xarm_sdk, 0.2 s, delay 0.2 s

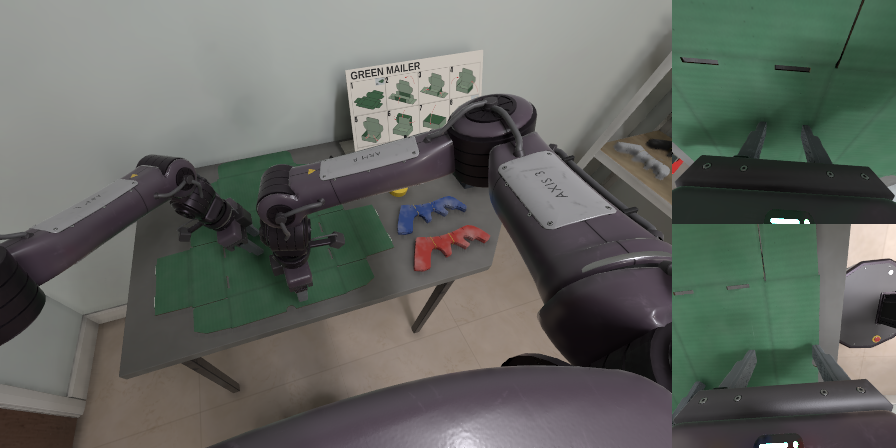R 446 -32 38, 9 0 -100, -100 -2 -9, 80. L 590 46 18, 0 -40 -92, 100 0 0, 49. Base. Head -17 53. Camera 124 -21 650, 58 -18 -80, -30 -96 0
right.set_servo_cartesian([446.3, -31.9, 38.2, -175.1, 0.1, -89.1])
right.set_gripper_position(618)
left.set_servo_cartesian([590.1, 45.9, 17.6, 179.8, 23.6, 90.0])
left.set_gripper_position(382)
base.move(0.0, 0.0, 0.0)
head.move(-17.2, 52.7)

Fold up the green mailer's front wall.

right.set_servo_cartesian([429.8, -28.9, 14.2, -177.1, -0.1, -89.1])
left.set_servo_cartesian([586.2, 46.1, 4.0, 180.1, 23.1, 90.0])
left.set_gripper_position(385)
